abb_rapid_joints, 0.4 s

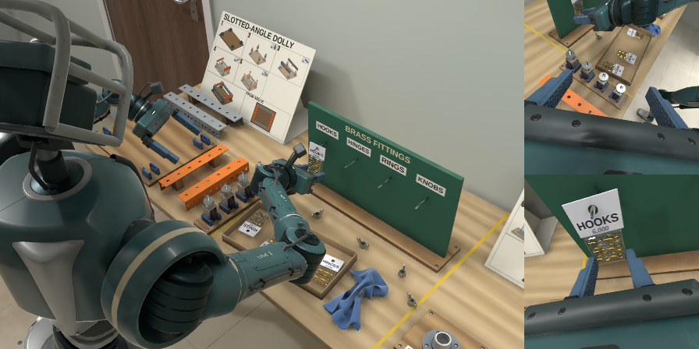R joints 58 2 -83 61 -3 -55 -95, 659 34 101, 88 5 -48, 5 -100 -2, 43. L joints 7 57 -1 109 -78 70 -52, 438 262 217, 31 -76 -58, -92 -38 0, 110. Torso joints 456. Base. Camera -187 -682 1058, 52 55 -65, 69 -72 -6
T_ROB_R: MoveAbsJ [58.0,2.1,-83.2,60.7,-3.2,-55.2,-95.2], vmax, fine, tool0;
T_ROB_R: g_MoveTo 43.0;
T_ROB_L: MoveAbsJ [6.7,56.8,-1.0,109.2,-77.9,70.0,-52.1], vmax, fine, tool0;
T_ROB_L: g_MoveTo 110.0;
Set_torso [455.5];
Set_base [0.0,0.0,0.0];

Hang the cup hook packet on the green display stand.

T_ROB_R: MoveAbsJ [59.2,-0.4,-82.7,53.4,-2.2,-50.4,-96.2], vmax, fine, tool0;
T_ROB_R: g_MoveTo 33.2;
Set_base [0.0,-0.2,0.0];
